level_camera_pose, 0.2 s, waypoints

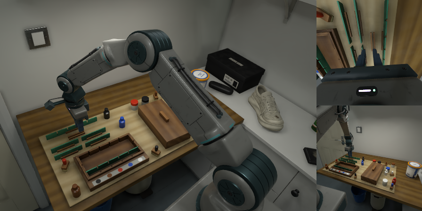R -255 715 672, 1 100 0, -59 0 81, 20. Base. Camera 787, 6 65 76, 100 -9 0
R436679418501600500441500581020 B500500500

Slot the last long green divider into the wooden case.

R428680425500600500441500581020
